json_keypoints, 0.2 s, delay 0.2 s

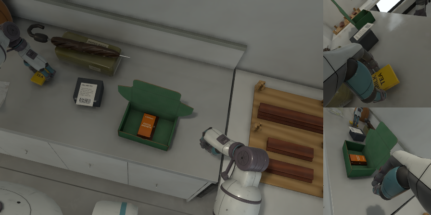R 425 -490 200, 11 8 -99, 78 61 13, 0, tips 20 50 152, 30 64 155, 6 64 154. L 764 285 39, 3 -2 -100, 34 94 -1, 52, tips 21 -16 153, 30 -88 154, 6 -88 155. Base. Camera 32 -229 1342, 43 -5 -90, 7 -99 9
{"right": {"points": [411.9, -499.7, 318.5, 416.8, -496.6, 198.3, 432.4, -484.4, 200.9], "thumb": [20.4, 49.8, 152.3], "index": [30.1, 64.3, 154.5], "middle": [6.3, 63.5, 154.2]}, "left": {"points": [760.3, 287.3, 159.4, 775.7, 318.6, 39.1, 751.4, 251.2, 39.8], "thumb": [21.3, -15.8, 153.3], "index": [30.0, -87.7, 154.4], "middle": [6.2, -88.1, 154.6]}, "base": [0.0, 0.0, 0.000]}

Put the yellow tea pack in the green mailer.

{"right": {"points": [411.1, -499.4, 319.7, 416.1, -496.4, 199.5, 431.7, -484.2, 202.1], "thumb": [21.3, 51.9, 152.2], "index": [30.1, 62.0, 154.2], "middle": [6.3, 63.3, 154.0]}, "left": {"points": [737.3, 254.1, 240.6, 750.4, 277.8, 120.2, 732.7, 223.5, 121.2], "thumb": [23.1, -40.1, 150.2], "index": [29.6, -73.7, 151.2], "middle": [6.5, -81.5, 152.9]}, "base": [0.2, 0.0, 0.000]}
